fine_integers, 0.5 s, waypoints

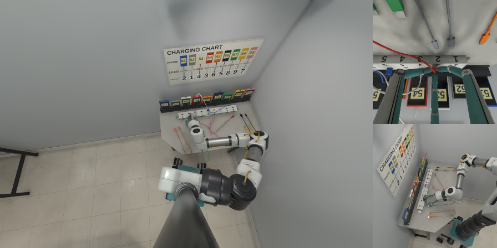R 500 67 59, 72 26 -64, 0 92 38, 14, tips 0 -14 199, 13 7 199, -9 5 198. Base. Camera 37 5 1081, 35 7 -93, 20 -98 0
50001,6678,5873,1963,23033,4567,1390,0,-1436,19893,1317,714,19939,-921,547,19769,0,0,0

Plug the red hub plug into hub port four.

49559,6459,4341,1959,23039,4568,0,0,-1235,19893,880,347,19730,-885,545,19776,2,9,0
